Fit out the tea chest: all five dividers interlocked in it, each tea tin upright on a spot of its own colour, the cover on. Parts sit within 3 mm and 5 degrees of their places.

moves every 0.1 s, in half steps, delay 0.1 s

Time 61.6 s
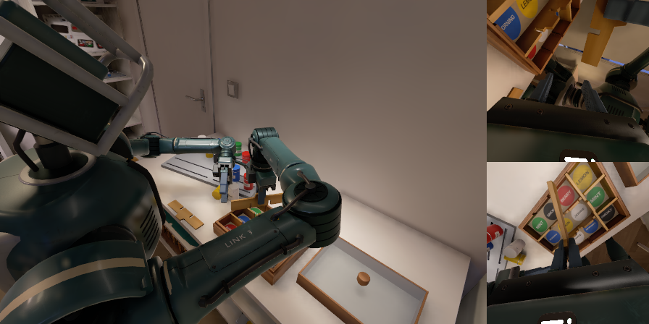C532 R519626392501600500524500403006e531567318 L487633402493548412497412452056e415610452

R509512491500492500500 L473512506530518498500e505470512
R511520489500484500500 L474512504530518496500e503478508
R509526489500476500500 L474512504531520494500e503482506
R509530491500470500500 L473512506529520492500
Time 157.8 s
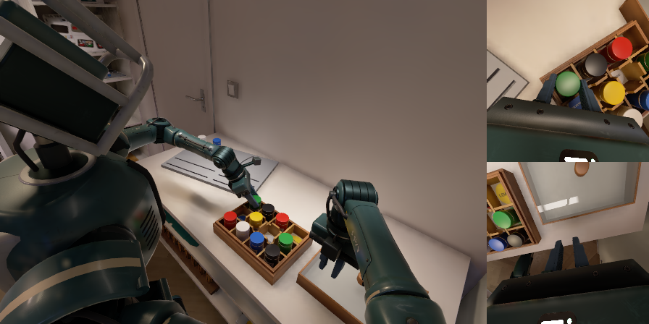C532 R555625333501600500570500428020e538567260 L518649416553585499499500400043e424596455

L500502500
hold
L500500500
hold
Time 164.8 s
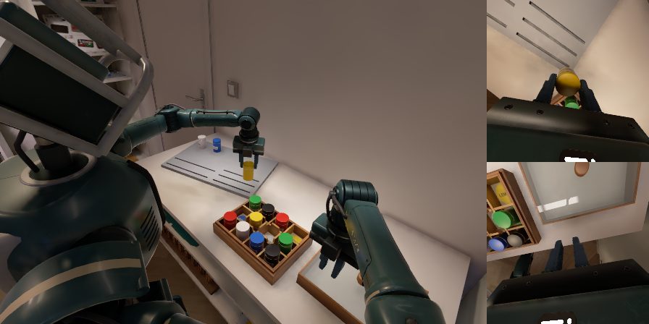C532 R555625333501600500570500428020e537567260 L514628439503598520599500487043e444584450

L558484410500494500500
L558484410500494498500e577482448
L558484410500494498500e571464446
L558484410500494498500e571466438
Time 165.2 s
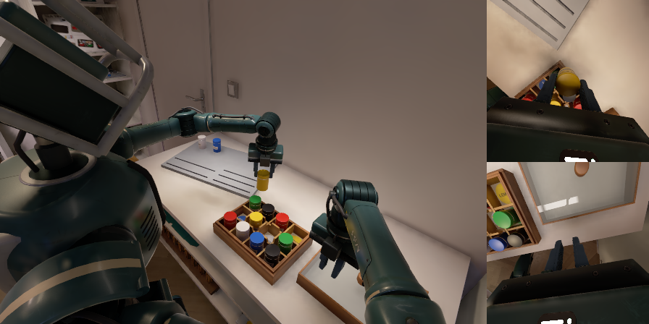C532 R555625333501600500570500428020e538567260 L527624419502598520600500492043e461579438

L558484410498494500500
L560484411498494500500
L560486411500494498500
L555492412
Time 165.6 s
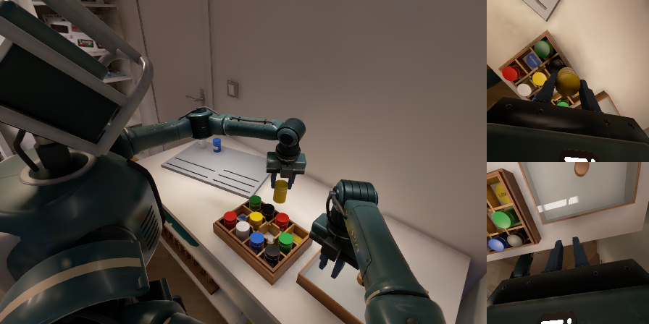C532 R555625333501600500570500428020e538567260 L541620397501598520600500497043e475576421

L548516426500498498500
L539538441
L523548468
L509542489e507512487
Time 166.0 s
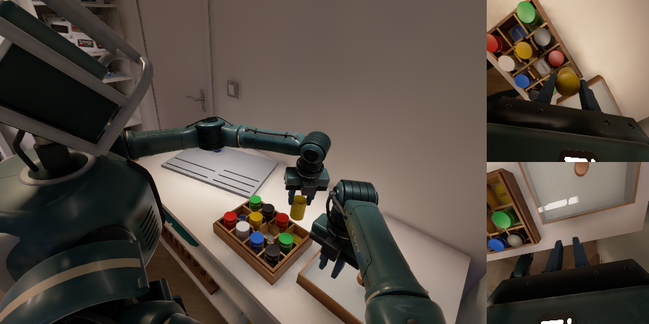C532 R555625333501600500570500428020e538567260 L549625384501598520600500498043e482579406

L500526498
hold
hold
hold
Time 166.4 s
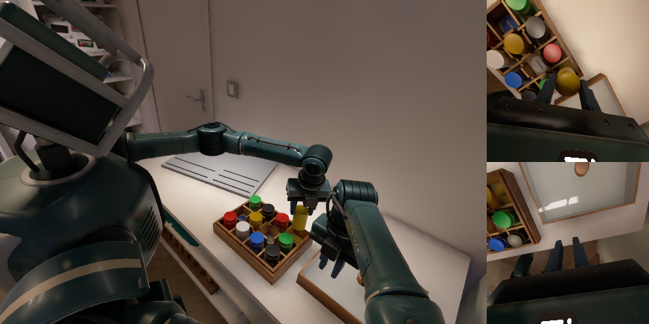C532 R555625333501600500570500428020e537568260 L550630383501598520600499498043e482579406

L500518502
L500536502
L500550502500498500500
L500556502
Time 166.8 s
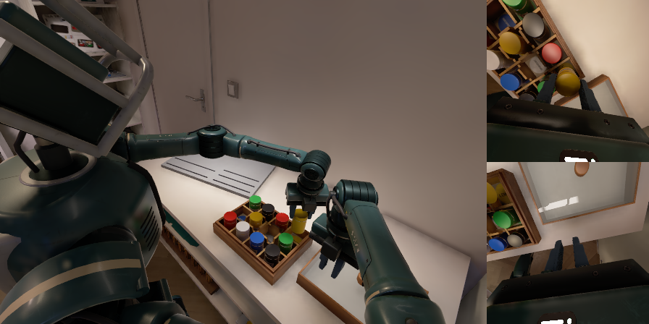C532 R555625333501600500570500428020e537568260 L550637384501598520600499499043e482583406

L500560500
L500556500
L500540500
L502522500
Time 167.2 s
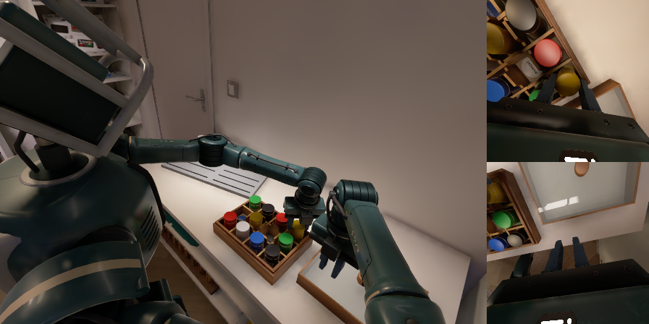C532 R555625333501600500570500428020e537568260 L550649384501598520600499499043e481589405

L500510500
L500502500498500500510
L500502500
L500502500500500500500
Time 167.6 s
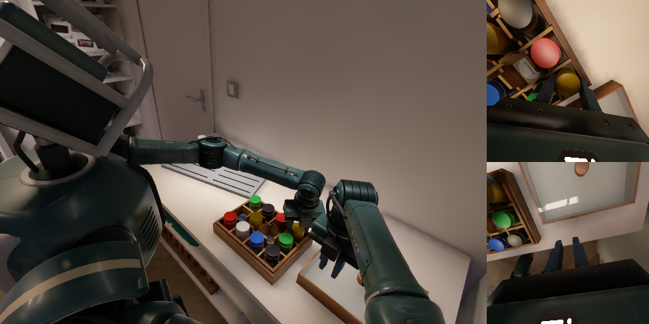C532 R555625333501600500570500428020e537568260 L550650384501598519600499499052e481590405

hold
hold
hold
L500478498
L498456502
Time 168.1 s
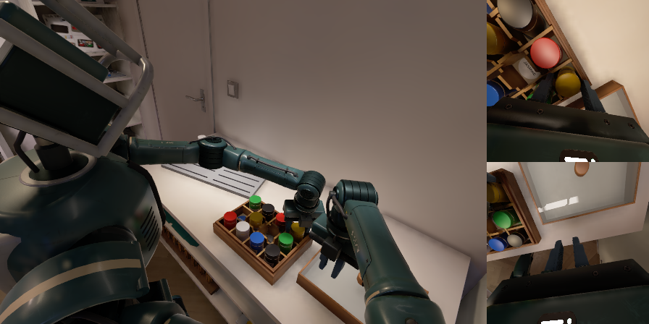C532 R555625333501600500570500428020e537568260 L549650384501598519600499499053e481589405

L490448519
L481454539500500500517e484472547
L467466563502502500500
L455480585502504500500
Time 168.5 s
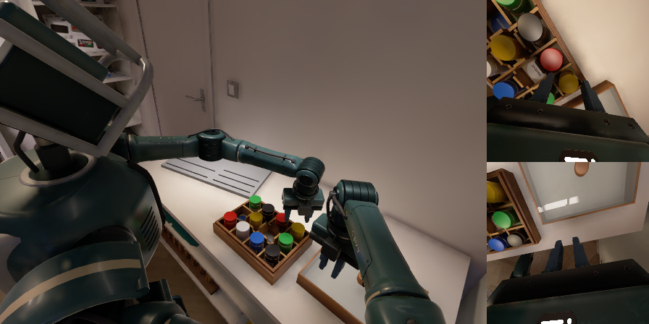C532 R555625333501600500570500428020e538567260 L545638392502598520600499498065e478584415

L450492594504506502500
L450496596506510502500
L450498594506512500500e442490573
L450498594508510501500
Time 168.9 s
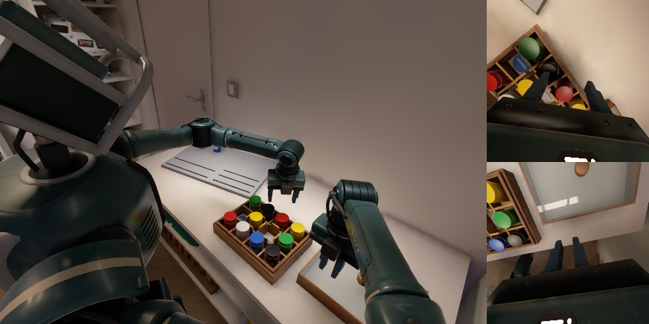C532 R555625333501600500570500428020e538567260 L536637410503597523600499492070e465583433

L450496594508510501500
L450498594508512501500
L450498594508512499500
L450498594508512499500
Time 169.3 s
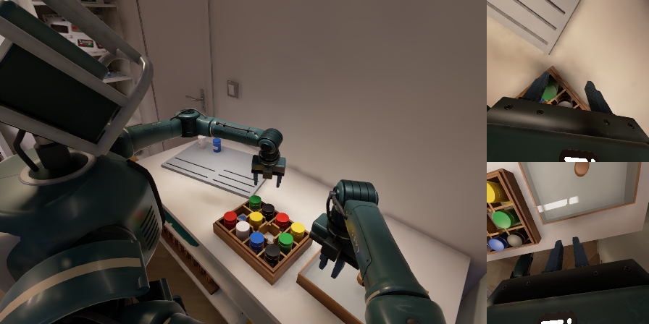C532 R555625333501600500570500428020e538567260 L525636431505596528599499484070e450583446

L450498594506510498500e428492540
L452498594506510498500e431486534
L452496594508512499500
L450496594508512499500
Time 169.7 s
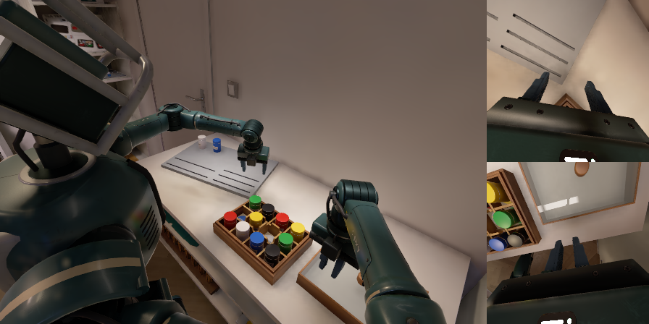C532 R555625333501600500570500428020e538568260 L513636455510594534596499474070e434581454

L450498594508510499500
L450498592506510498500
L452498592506512498500
L452498594508512499500e435490509
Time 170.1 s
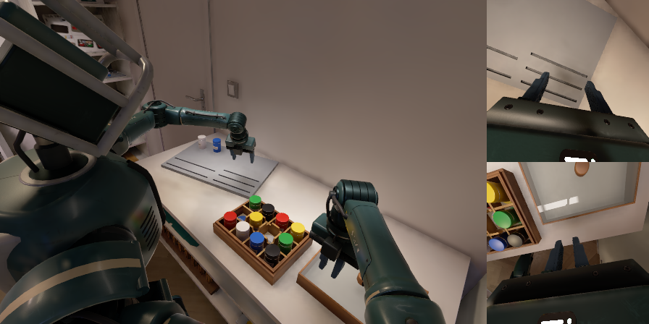C532 R555625333501600500570500428020e538567260 L503635473514592537594500467070e419581458

L450498594508512497500
L450496594506510497500
L452496592506510497500
L452498592508512497500
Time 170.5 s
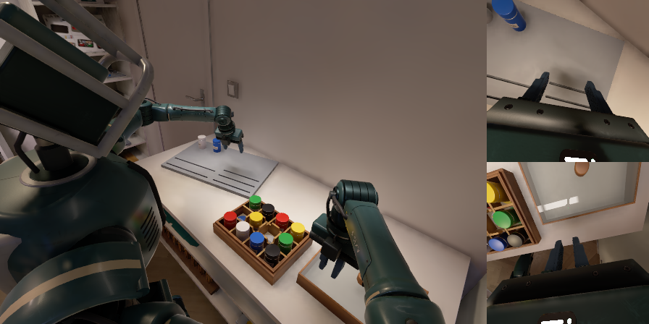C532 R555625333501600500570500428020e537568260 L491634497520589541590500457070e407580459

L450498592508512497500
L452496592506512497500
L452500594506510497500e480496498
L452504592506508497500
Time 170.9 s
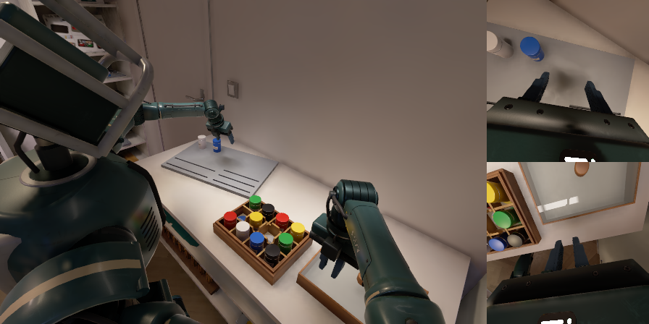C532 R555625333501600500570500428020e537567260 L481634515525587543587500450070e400581458

L455508589504506498500
L457516583502504498500
L469522560502504498500
L483526533
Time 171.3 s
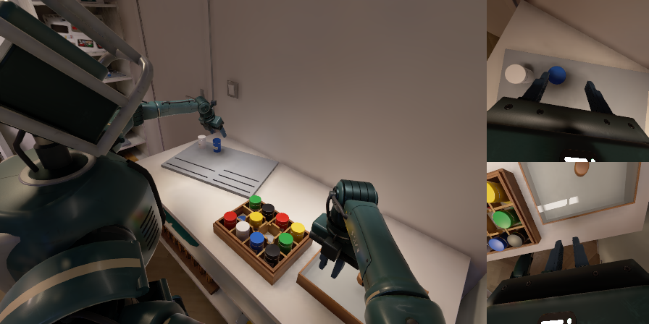C532 R555625333501600500570500428020e538567260 L471637534528585544585500447070e402582458

L495516512
L500506502
hold
L500500500
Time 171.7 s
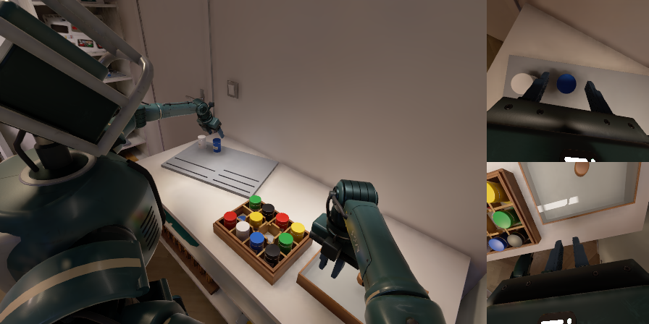C532 R555625333501600500570500428020e538567260 L470639537528585545584500446070e403583458

L500502500
L500512500
L500526498
L500534498
L500536500500498500460
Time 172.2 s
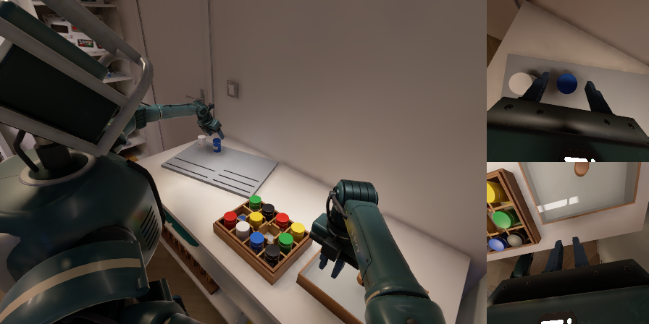C532 R555625333501600500570500428020e538567260 L470643537528585545584500446070e403585458

L500528500500498500460
L500518500500500500460
L500508500500500500460
L500502500500500500460
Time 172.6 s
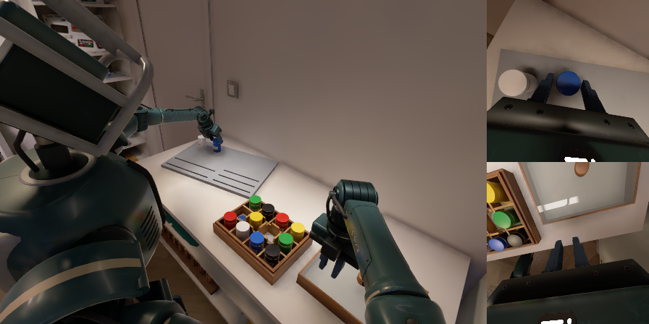C532 R555625333501600500570500428020e538567260 L470649537528585545585500447044e404586458

L500500500500500500490
L500500500500500500490
L500500500500500500490
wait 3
L503482490
L506464476500502500500
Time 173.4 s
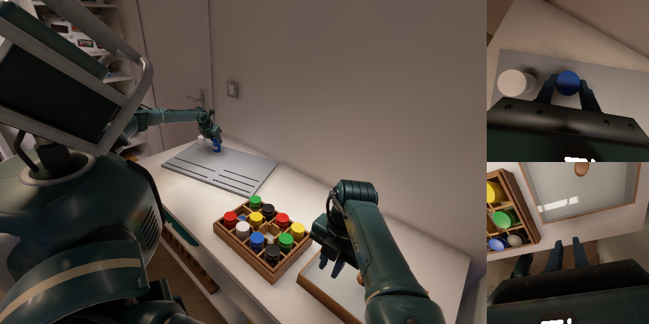C532 R555625333501600500570500428020e538567260 L470648536528585545585500447043e403586458

L514460447500506500500
L523464418500510500500e452474496
L528472402500516500500
L531478396500524500500
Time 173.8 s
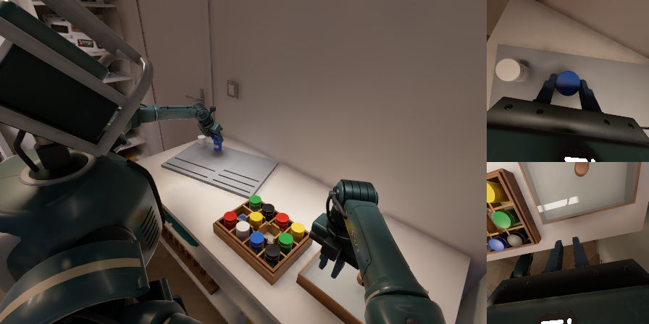C532 R555625333501600500570500428020e538567260 L474640523531585544581500442043e394581457

L531484396498526500500
L531486394498528500500
L531486394500528500500
L531486392500528500500
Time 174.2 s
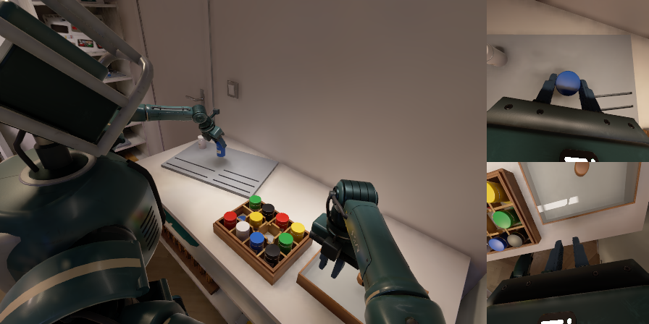C532 R555625333501600500570500428020e538567260 L481636497540585536566500425043e388580456

L531488392498528502500
L529488394498528502500
L531488394500528500500
L531488394500528500500
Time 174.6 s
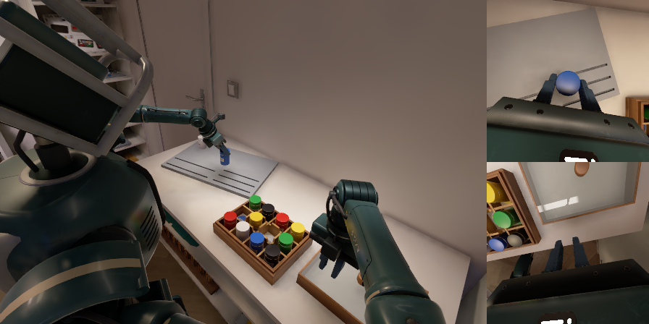C532 R555625333501600500570500428020e538567260 L488633473546585526549501413043e388580456

L531486394498528500500e524496506
L531486394498528500500e528496506
L531486394500528500500e533494509
L531488394500528500500e542502507
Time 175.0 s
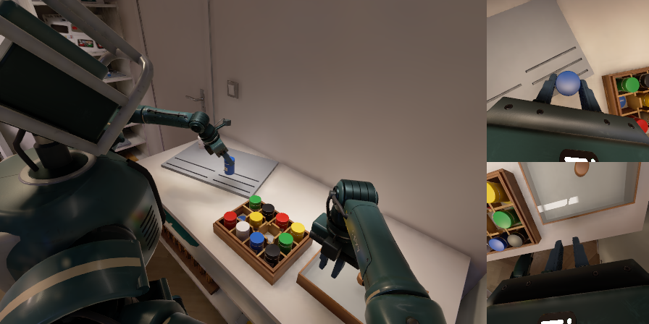C532 R555625333501600500570500428020e538567260 L494630452550585517532500405043e394580457

L531486396500528500500e548502508
L531488394500528500500e558498507
L531488394500526500500
L531492394498524500500
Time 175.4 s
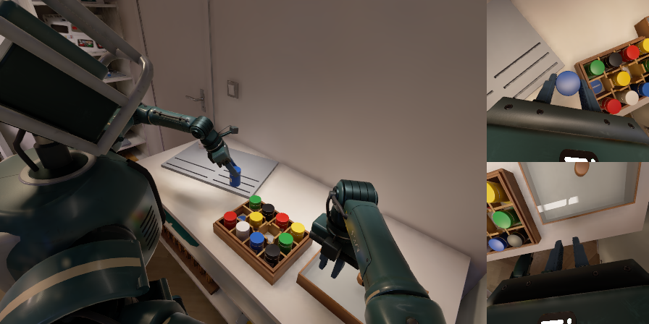C532 R555625333501600500570500428020e538567260 L501628429552585506512500401043e407580459

L528498400500518500500
L525506410500512500500
L517516439
L508522471
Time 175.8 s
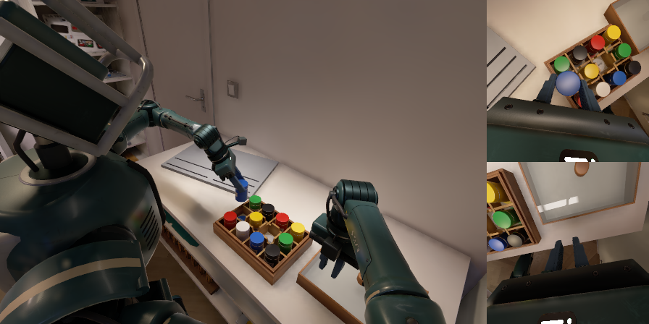C532 R555625333501600500570500428020e538567260 L507629407553585500499500400043e422582457

L503516490
hold
hold
hold
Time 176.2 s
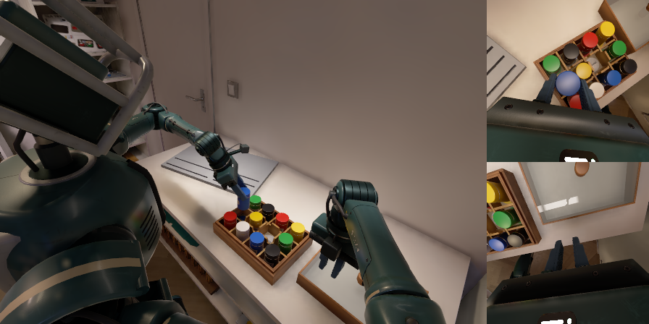C532 R555625333501600500570500428020e538567260 L507631405553585500500500400043e424583457

hold
hold
L498498502
hold
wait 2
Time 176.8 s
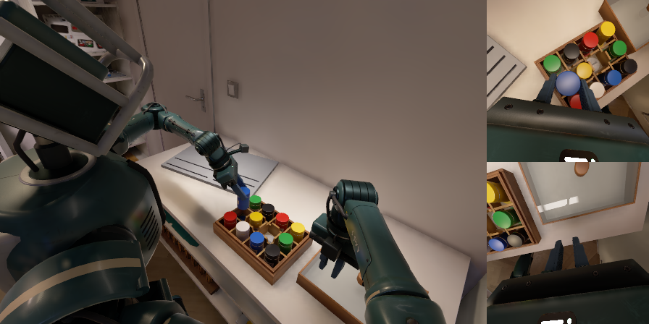C532 R555625333501600500570500428020e538567260 L507630406553585500500500400043e423583457

L500516498
L498532496500500498500
L498546498
L500554500e498522498
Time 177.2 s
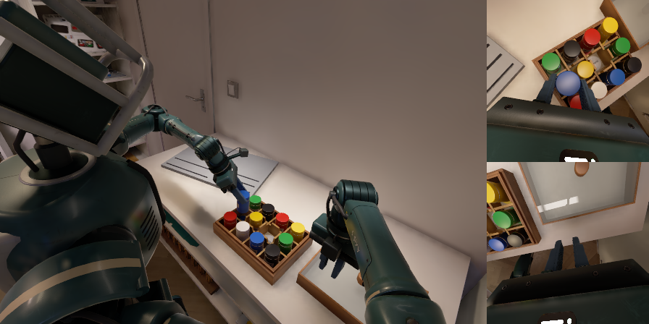C532 R555625333501600500570500428020e538567260 L507638405553585500500500400043e423586457

L500556500e500520498
L500550500e500520498
L500536500e500516498
L500522500
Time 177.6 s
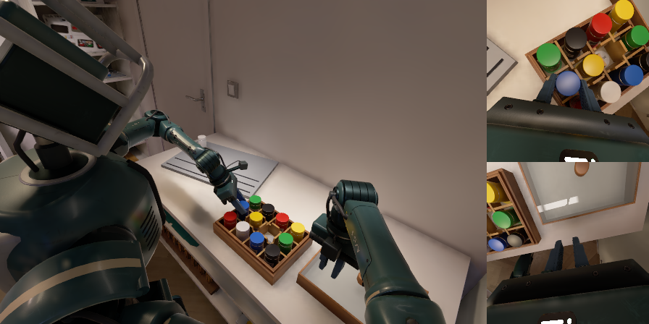C532 R555625333501600500570500428020e538567260 L507647405553585500499500400043e423590456

hold
L500502500500500500510
hold
hold
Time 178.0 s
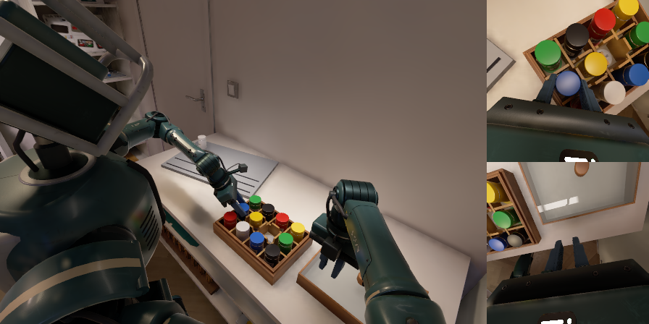C532 R555625333501600500570500428020e538567260 L507649405553585500499500400052e423591456

hold
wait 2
L500478500
L498456502
L491450517
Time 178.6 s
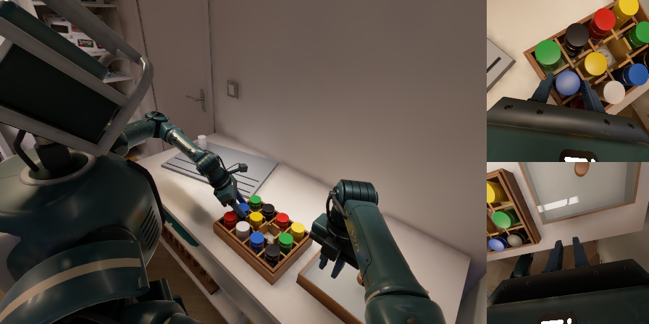C532 R555625333501600500570500428020e538567260 L506644405553585500499500400053e423589457

L483452539500500500517
L473466566500496500500
L465480587500490500500
L460490597500484500500
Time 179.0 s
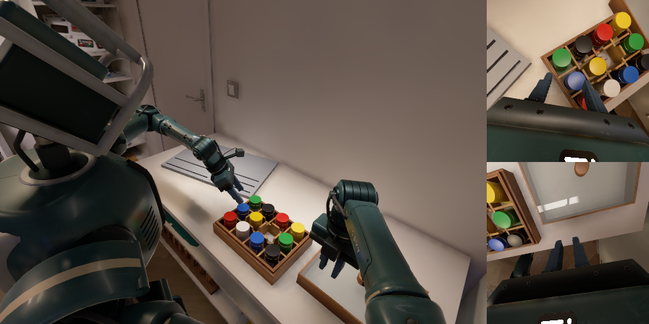C532 R555625333501600500570500428020e538567260 L502637416553585501502500400067e409584459

L458496599500480500500
L460498601500476500500
L460498601500474500500
L458498599500476500500
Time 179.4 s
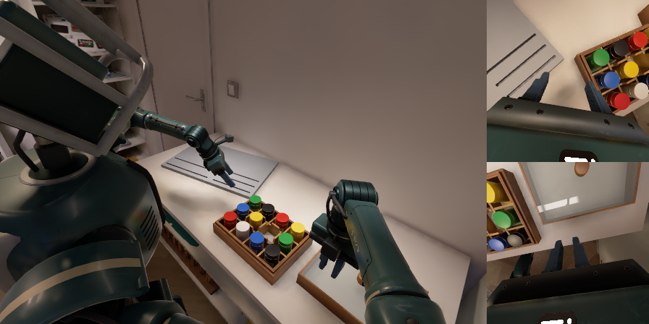C532 R555625333501600500570500428020e538567260 L492635441552584511520500402070e391581457

L458498599500476500500
L458498601500474500500
L460498601500474500500
L460498601500476500500
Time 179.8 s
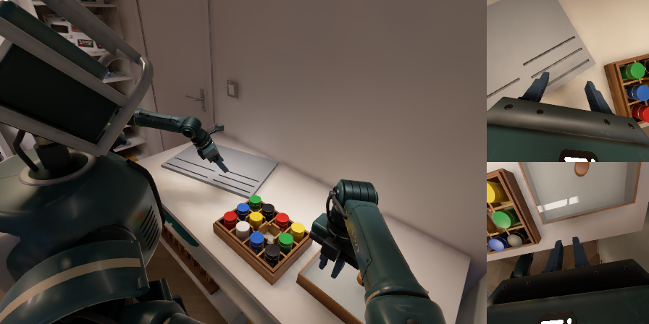C532 R555625333501600500570500428020e538567260 L482635464549585520538500408070e381580454

L458498601500476500500
L458498599500474502500
L458498601500474502500
L460498599500476500500
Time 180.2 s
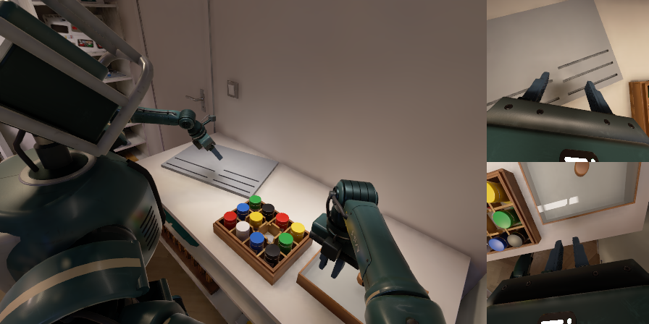C532 R555625333501600500570500428020e538567260 L473635486544585529555500417070e377579452

L460496599502476500500
L458496599502474500500
L458498601500474500500
L460498599500476500500
